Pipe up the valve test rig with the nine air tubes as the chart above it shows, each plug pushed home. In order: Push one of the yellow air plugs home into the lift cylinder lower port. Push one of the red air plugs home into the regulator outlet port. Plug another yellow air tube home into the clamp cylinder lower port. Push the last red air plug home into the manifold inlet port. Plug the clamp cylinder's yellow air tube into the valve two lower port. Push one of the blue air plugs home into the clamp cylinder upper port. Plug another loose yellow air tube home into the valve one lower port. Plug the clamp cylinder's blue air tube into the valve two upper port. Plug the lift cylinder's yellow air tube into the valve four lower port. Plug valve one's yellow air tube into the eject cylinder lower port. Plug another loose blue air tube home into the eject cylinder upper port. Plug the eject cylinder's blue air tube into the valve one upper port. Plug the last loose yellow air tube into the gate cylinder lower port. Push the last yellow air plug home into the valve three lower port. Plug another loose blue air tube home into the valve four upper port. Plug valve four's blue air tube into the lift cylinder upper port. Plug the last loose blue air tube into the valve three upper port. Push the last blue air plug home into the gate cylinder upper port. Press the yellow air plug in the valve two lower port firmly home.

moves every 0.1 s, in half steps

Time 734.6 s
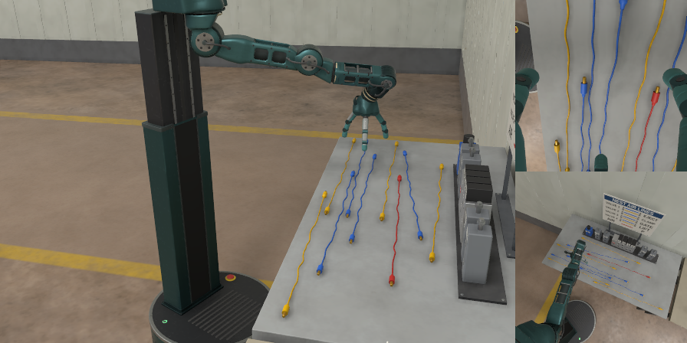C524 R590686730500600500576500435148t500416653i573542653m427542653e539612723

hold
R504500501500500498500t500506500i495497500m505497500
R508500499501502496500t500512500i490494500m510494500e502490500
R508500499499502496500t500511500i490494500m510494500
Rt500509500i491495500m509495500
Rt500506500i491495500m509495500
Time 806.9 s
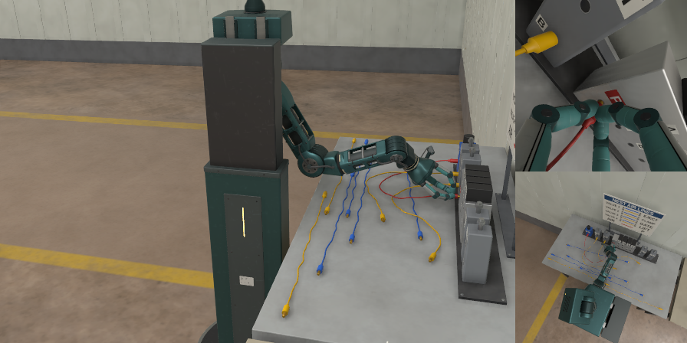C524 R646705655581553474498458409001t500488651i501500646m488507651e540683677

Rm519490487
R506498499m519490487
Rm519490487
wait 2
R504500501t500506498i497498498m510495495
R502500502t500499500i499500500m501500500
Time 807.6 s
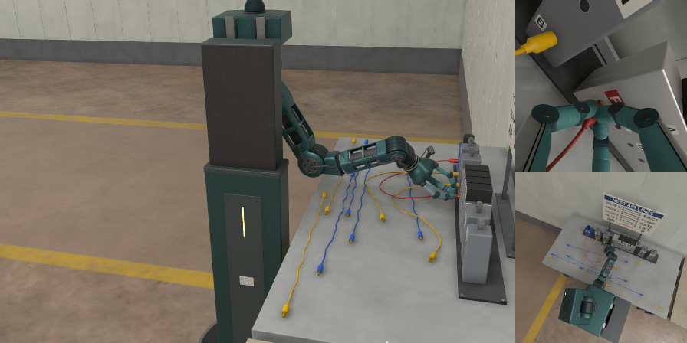C524 R646704655581553474498458409002t500488651i501500646m488507651e540683677

Ri501500500m499500500
R500500500t500499500i502501500m499501500
R500500500t500498500i502501500m498501500
Rt500497500i503502500m497501500
Rt500492500i512507503m493504500
Rt500493501i514508505m494504501
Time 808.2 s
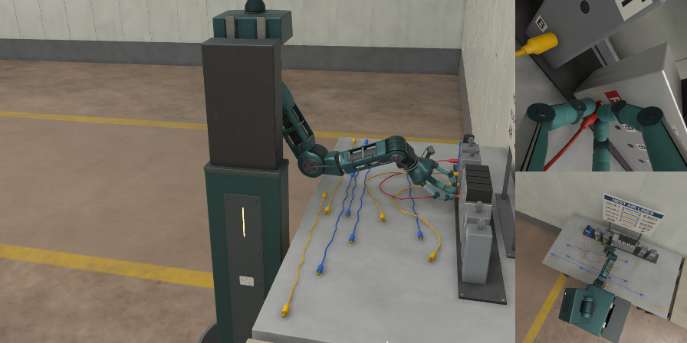C524 R646704655581553474498458409011t500483651i505503647m484509651e540683677

Ri513508505m496502501
Rt500498501
Ri505503502
hold
Rt500499500
Ri503502501
R500500500
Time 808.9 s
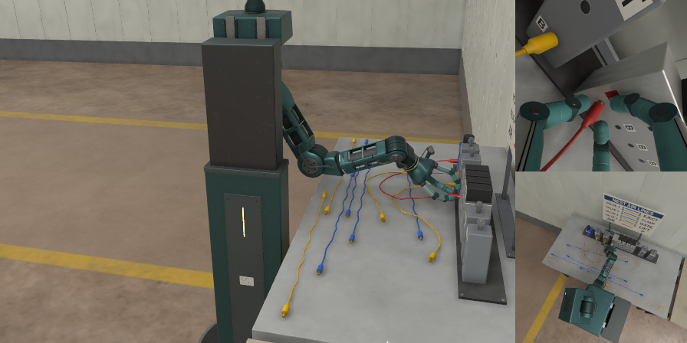C524 R646704655581553474498458409028t500477652i518511652m480511652e540684677

R494504501499500496500i504502501
R488508502497498490500t500502500i500500501m502499500
R483514504496496487500t500505500i497498500m504498500
R483514504494496485500
R485516504496498487500t500505500i496497500m504498500
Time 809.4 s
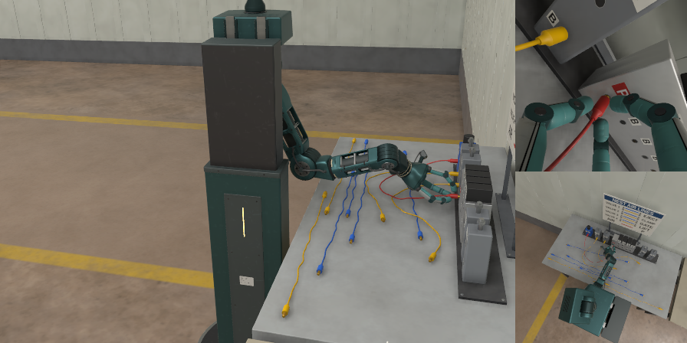C524 R643707656586544474496455411022t500481652i517510652m483510652e534687679

R487516504497500490500t500505500i496498500m504498500
Ri496498500m504498500
Rt500505500i496498500m504498500
Rt500505500i500500499m504498500
R498502500t500505500i500500499m504497500
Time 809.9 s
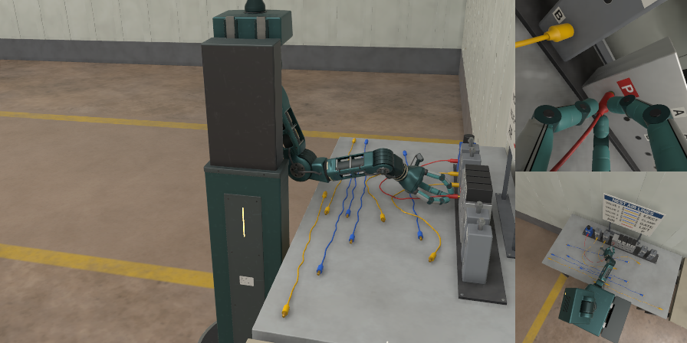C524 R642708656588540473494454411012t500487653i515508653m488507653e530688680

Rt500499500m504497500
Rm505497500
R500500500t500508496i490494495m509495494
Rt500516492i482490490m516491488
Rt500515493
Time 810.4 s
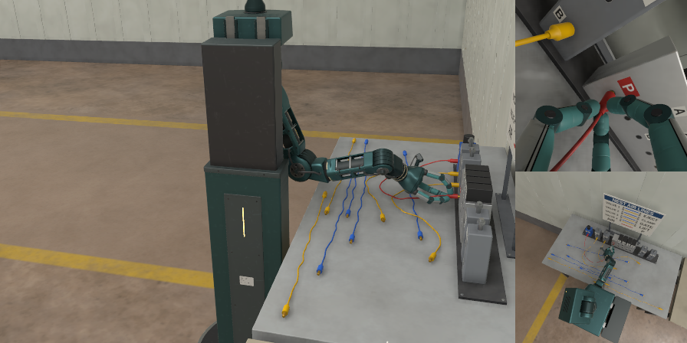C524 R642708656587541473494454411007t500490652i514508652m492504652e530688680

Rt500515492i482489489m517490488
hold
Rt500515492i481489489m517490488
Ri481489488
Rt500516491i480488488m518490487
R502500498t500517491i479488487m519489486
R508496497
R515496494t500518489i477487485m521488484
R521498493t500520488i475486483m523487482
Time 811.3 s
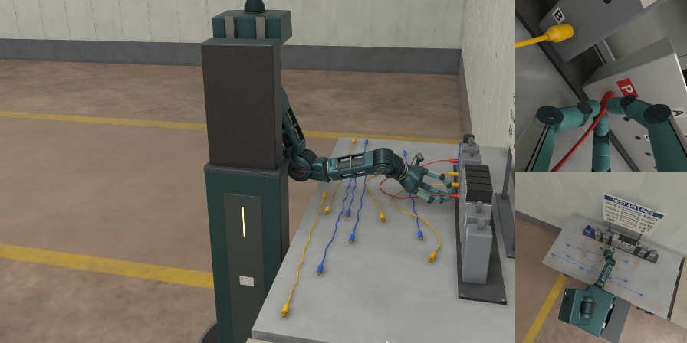C524 R642708656587541474495455411007t500490652i514508652m493504651e531688680

R526498489
R530500490
R528500489
hold
R515500496
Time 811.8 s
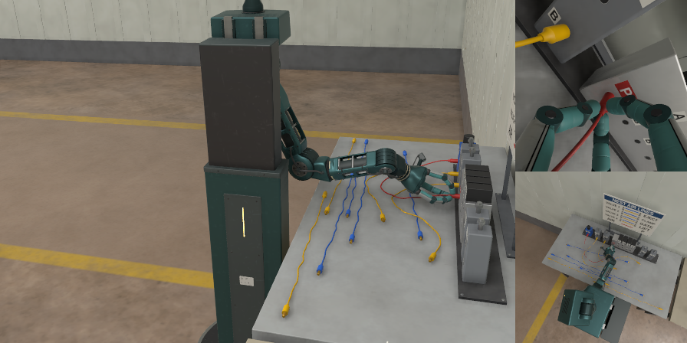C524 R644708655587541474495455411007t500490652i514508651m492504651e533687679

R502498500
R496498501
hold
hold
hold
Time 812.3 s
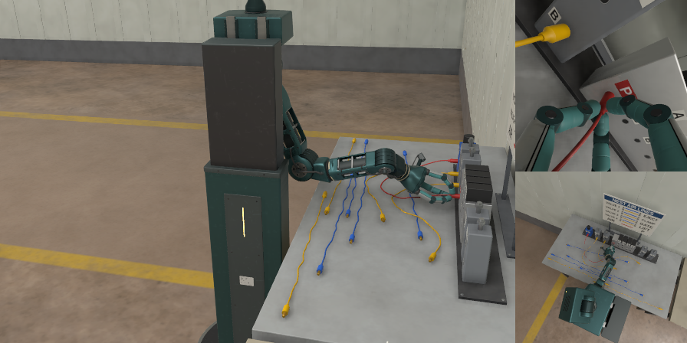C524 R643708655587541474494454411006t500490652i514508651m493504651e531688679

hold
Rt500517489i478487485m520488484
Rt500505495i489493493m508496493
Rt500492500i502501500m493504500
R500498502500498500500t500487501i507504501m487507501
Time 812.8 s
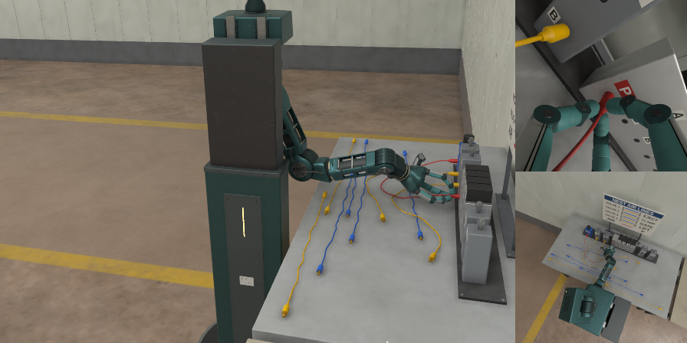C524 R643708655587541473494454411009t500488651i514508651m492505650e531688679

Rt500487502m486508503
R500498500500500500500t500492501i506504501m491505502
R500500498t500498501i502501501m497502501
Rt500501500
Rt500501500
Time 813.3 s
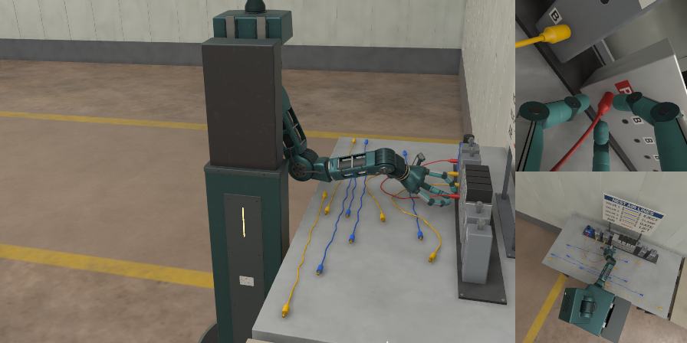C524 R643708655588541474495454411032t500476653i521512653m479512653e532688679

hold
R496496501
R489492505
R477486507
R466480510
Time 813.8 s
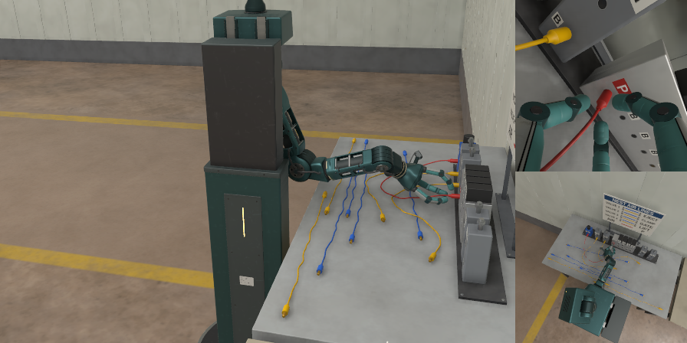C524 R640706656588541474495454411031t500477653i520512653m480512653e530689680

R458474513500508502500
R458468515500522502500
R460470513501532504500
R466476510501536504500
R467482508501536504500
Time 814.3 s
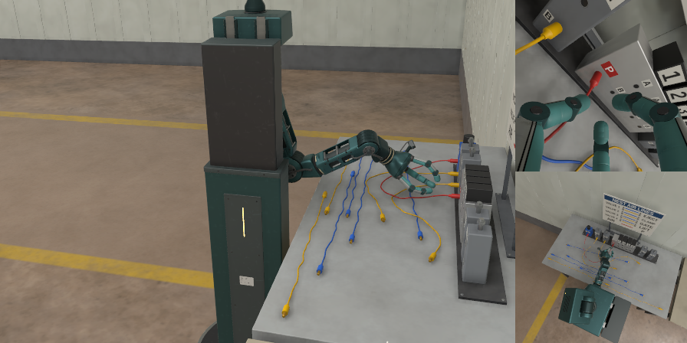C524 R630699659578544455476455414031t500477653i520512653m480512653e522691685

R465486508504538502500
R461490505504538502500
R457490505502536502500
R453494504501536504500
R451498504503536504500
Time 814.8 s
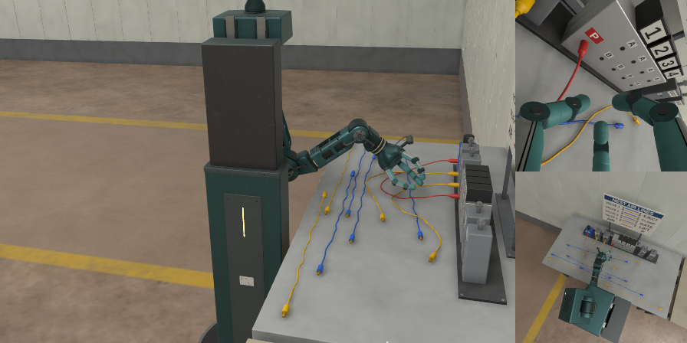C524 R618696659558547434451456425031t500477653i520512653m480512653e518693690

R449498504504536502500
R447502501504538502500
R449504502504538502500
R454506500504536502500
R456510500504536501500
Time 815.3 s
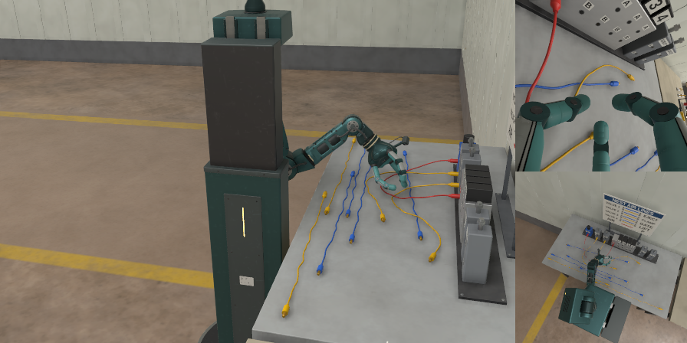C524 R604697659533551420430457443031t500477653i520512653m480512653e515693693

R458512499504536501500
R462516497504536502500
R467518494506538503500
R473522492506538501500
R481524491504536501500
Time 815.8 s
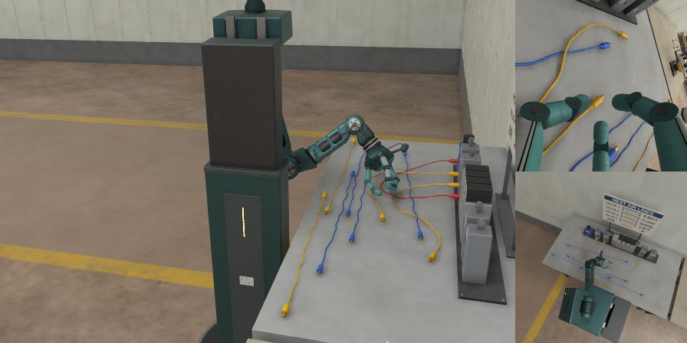C524 R594702658505555416415458468031t500477653i520512653m480512653e517693694

R487524492504530501500
R493518493502522500500
R497512494502514500500
R498506498
hold
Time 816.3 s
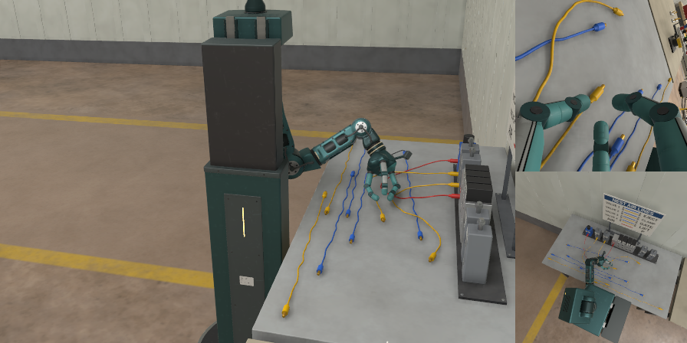C524 R593706656493556417411459480031t500477653i520512653m480512653e521692694

R500500500500500500500
hold
R499502492
R497504479
R492508465
R488514452500502500500
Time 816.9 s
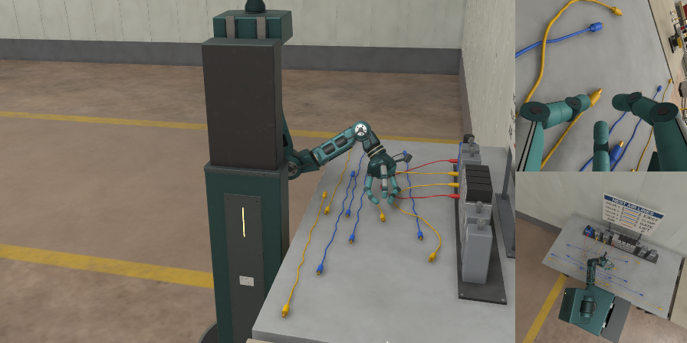C524 R592707651492556418411459480031t500477653i520512653m480512653e520692693

R488524452
R491534463
R497534479
R497528492
R500520500t500506500i494497500m505497500
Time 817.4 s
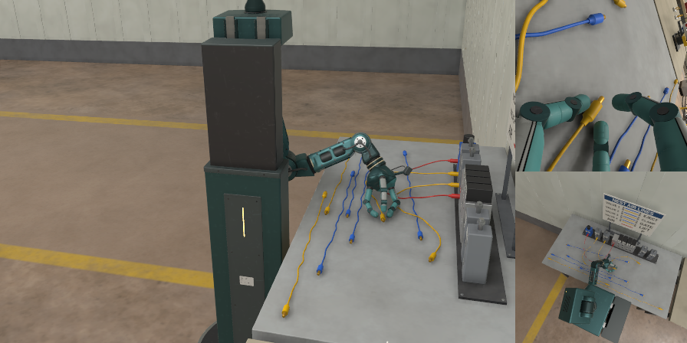C524 R590715644492556418411458481030t500477653i520512653m480512653e516693691

R500512500t500511500i490494500m510494500
R500508500t500504498i494496497m506497497
R500508500t500509496i487493493m513493494
R500508500t500508496i489494494
Rt500509497i490494496m511493495
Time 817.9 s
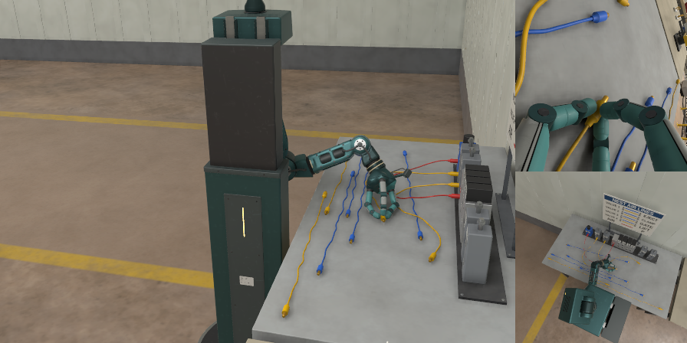C524 R590716644492556417411459481009t500485651i507504648m487508651e515693691

Rt500510496i493496497m513493494
Rt500512495i494496496m515491492
R498508500t500513493i492495494m516490490
Ri491495493
Rm517490490
R500502500502498500500
R498492500500492500500
R498480500500484500500
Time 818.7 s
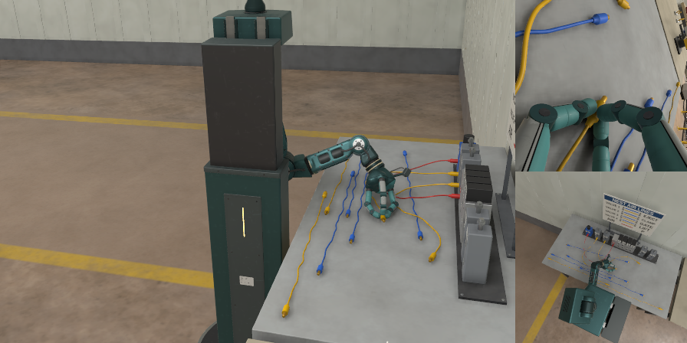C524 R590715644495555417412459477006t500486651i503502646m487507652e514694691

R500468500500474500500i493496496
R502460498498466500500
R506454497498462500500
R515452494498460500500
R525454493498460500500
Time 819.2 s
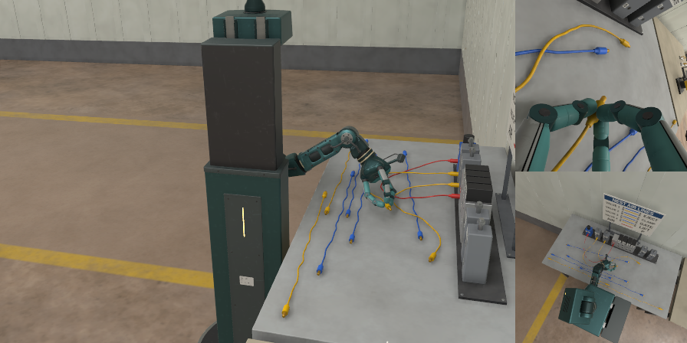C524 R593704644522555419423459451005t500485651i503502646m487507652e508694691

R536460490498460500500i494496496m517489490
R548464488498460500500i494496496m517489490
R556476485498462500500i494496496m516489490
R561486482498462500500i494496496m516488490
R563498482498460500500i494496496m516488489
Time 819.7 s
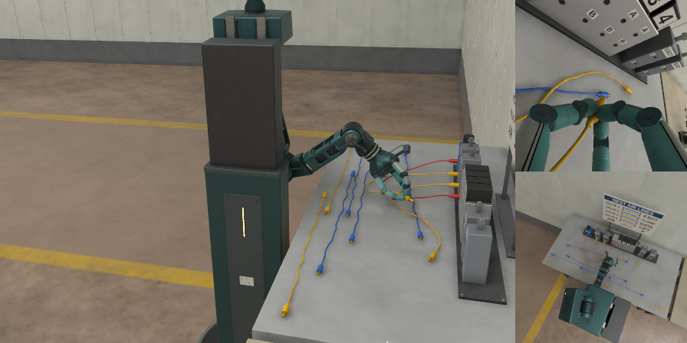C524 R606698641546553429442458430005t500485651i503502646m487507652e515693687

R563506482498460498500i494496496m516488489
R559512483498460498500i494495496m516488489
R555514483500460498500i494495496m516488489
R551516482500460500500i494495496m516488490
R546518484498460500500i494495495m516487489
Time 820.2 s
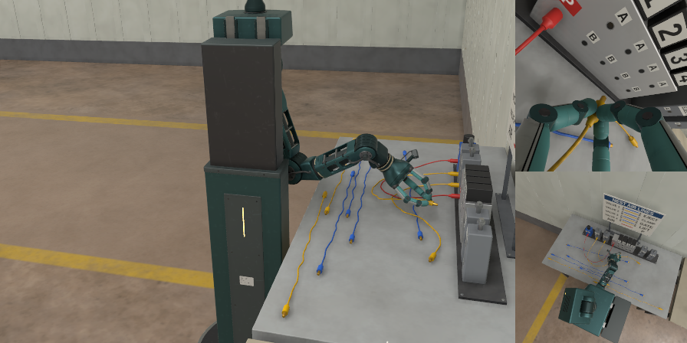C524 R621701637569552450470457415005t500485651i503502647m487507652e524690679

R542518485498460498500i494495495m516487489
R540518485500460498500i494495496m516487489
R534516486500466498500i494495496m516487489
R526512489500474500500i494495496m516487489
R515508496500484500500i494495496m516487489
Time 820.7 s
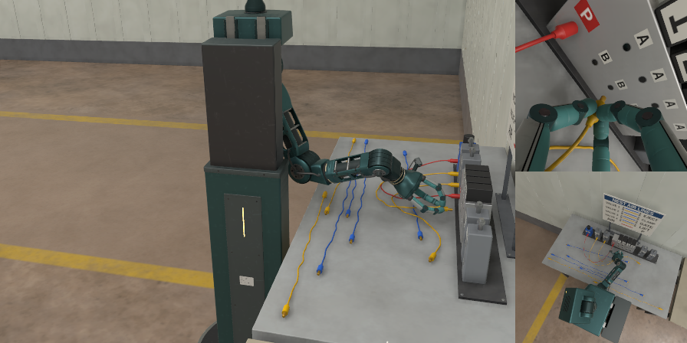C524 R632705634582551475499457410005t500485651i503502647m487507652e532686670

R506504499i494495496m515487489
Ri494495496m515486489
Ri494495495m515486489
R500498500i494495495m515486489
Ri494495495m515486489
R502500500i494495496m515486489
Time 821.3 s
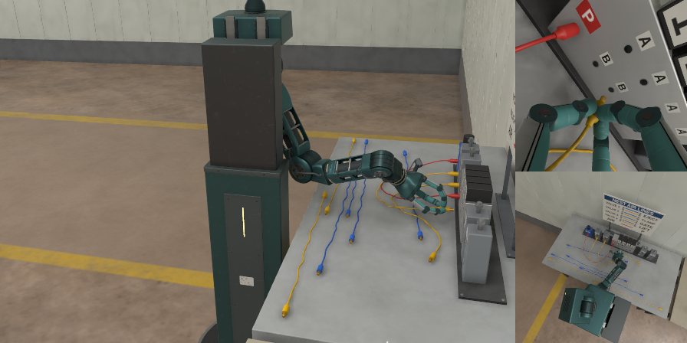C524 R632705634583551476500457410005t500485651i503502646m487507652e533685669

R508500497499504494500t499513494i494495496m515486489
R517500496495508489500t499513494i494495496m515486489
R517500496497506492500t499513494i494495496m515485489
R515500496t499513493i494495495m515485489
R513498496t499514493i495495495m515485489
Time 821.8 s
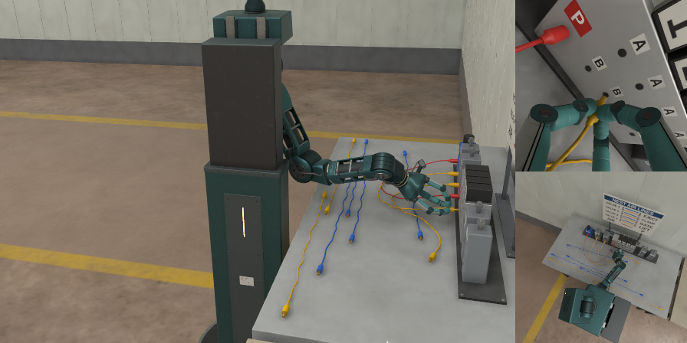C524 R636705633584546472494456410005t500485652i503502647m487507652e533685670

R510500497t499514493i495495495m515485489
R510500497t499514493i495495496m515485489
R508500497t499514493i495495496m515485489
R508498497t499514493i495495496m515485489
R510500497t499514493i495495496m515485489
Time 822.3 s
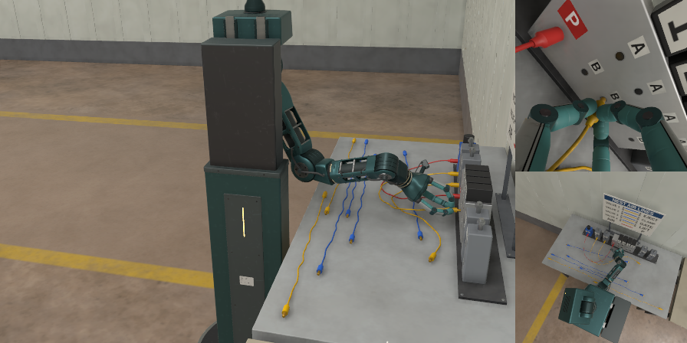C524 R638705632584546472494456410005t500486652i503502646m487507652e535684669

R510500497t499514493i495495497m515485489
R510500497t499514493i495495497m515485489
Rt499514493i495495497m515485489
Rt499514493i496495497m515485489
Rt499514493i496495497m514484489
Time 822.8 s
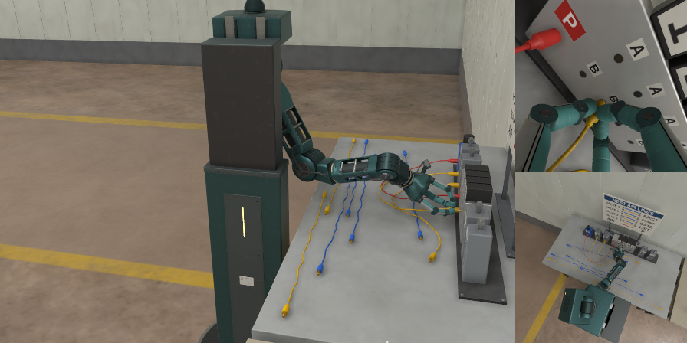C524 R639705632584546472494456410005t500485652i503501646m487507652e536683668

Rt499514493i496495497m514484489
Rt499511494i497496497m512489492
R502500498t500504498i499499499m504496497
R500500498t500499500i501500500m499500500
Rt500499500i501501500
Rt500498500i502501501m499501500
R500500500t500498500i503502501m498501500
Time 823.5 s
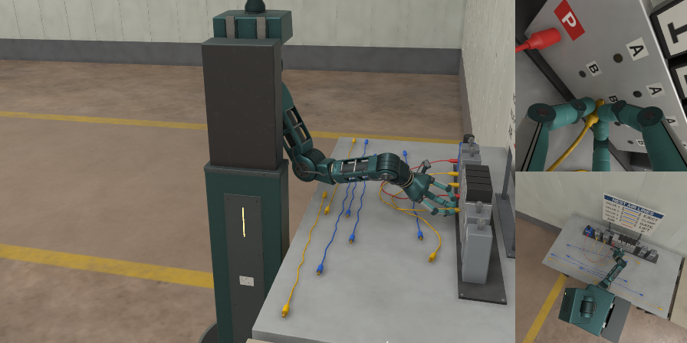C524 R639705632584546472494456410010t500483652i504502647m485509652e535683668

Rt500494500i508505502m495503500
Rt500493500i511507504m495503500
Rt500496500i512507504
hold
Ri506503502
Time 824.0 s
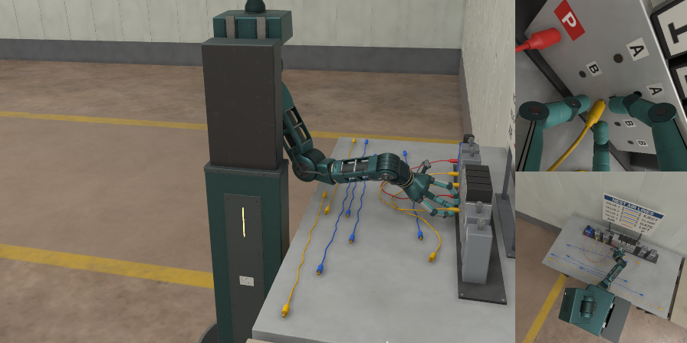C524 R639705632584546472494456410027t500477652i516509651m480511652e535683669

hold
hold
R494502501498500498500
R490506503499498496500t500502500i499499500m502499500
R485508504499496494500t500504500i497498500m504498500
R488508502499496494500t500504500
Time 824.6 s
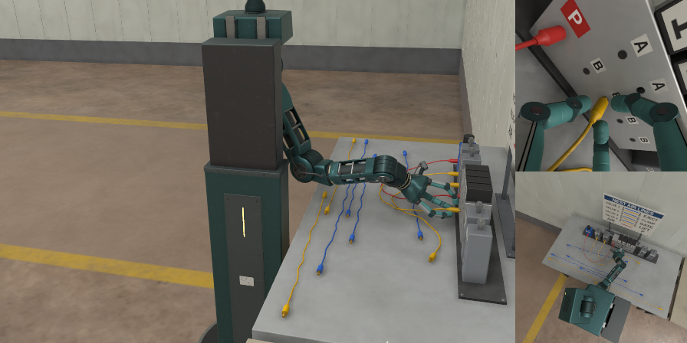C524 R638706632585544472494455411028t500478652i519511652m481511652e533685669

R488512502497496496500t500504500i497498500m504498500
R490512503499498496500t500504500i497498500m504498500
R494508503t500504500m504498500
Rt500504500i497498500m504498500
Rt500504500i496498500m504498500
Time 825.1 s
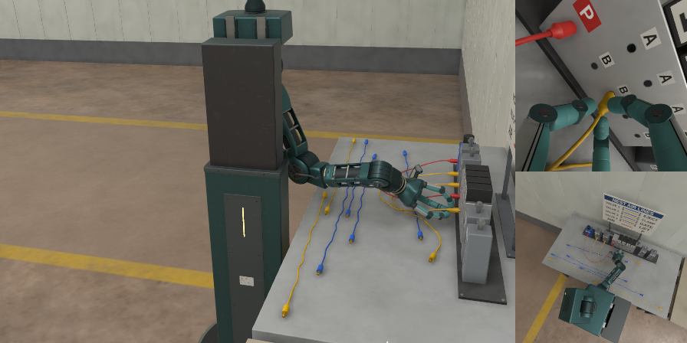C524 R635708633588541474494455411016t500484652i515509652m486508652e531686671

Rt500504500i501500500m504498500
Rt500504500m504498500
Rt500499500m505497500
Rt500503498i493496497m505497497
Rt500512494i483490492m515492490
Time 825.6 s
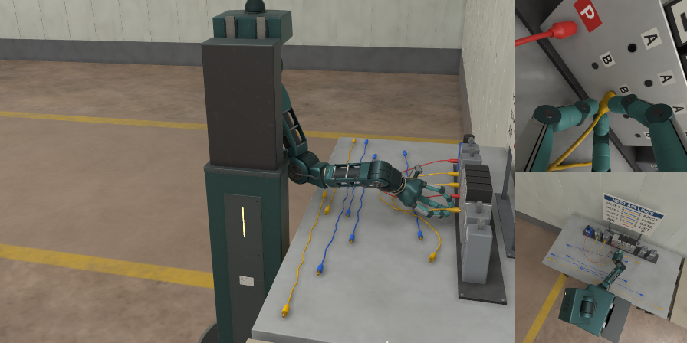C524 R635708633587541474494455411011t500487652i516509652m491505653e530686671

Rt500515492i480488489m518490487
hold
Ri481489488
Rt500513493
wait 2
R504500499
R511498495
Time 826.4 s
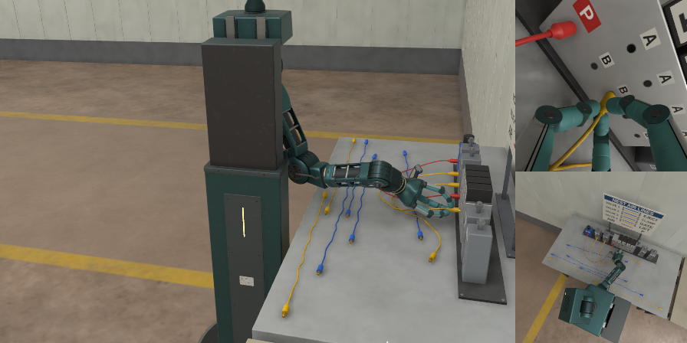C524 R635708633588540474494455411007t500490651i513508652m492505652e531686671

R517498494t500514492i480488488m518490487
R523500491t500516491i477487486m520488485
R528500489t500518489i475486483m523487482
R530502490t500519489i474485482m524486482
R523502493
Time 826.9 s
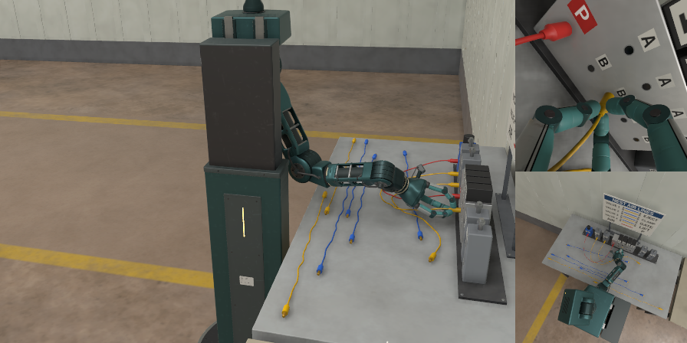C524 R637708632588541474494455411006t500490651i513508652m492504651e533685669

R519502494
R508500497
R498500502
R496500501
hold
